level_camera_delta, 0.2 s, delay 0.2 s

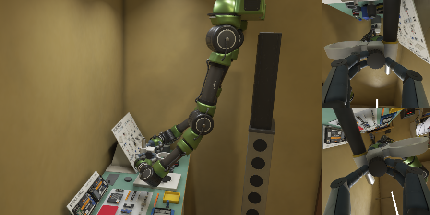R -37 642 1633, -17 0 -99, 97 -16 -17, 35, tips 0 -25 144, 12 28 146, -12 28 146. L -53 642 1542, 20 0 98, -97 -14 19, 35, tips 0 27 145, 12 -25 147, -12 -24 146. Base. Camera 1591, 1 23 97, 100 -3 0

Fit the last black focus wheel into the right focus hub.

R502500510500500500519t500488501i500508500m500508500 L497500489500500500520t500511500i500489500m500489500 B500500500
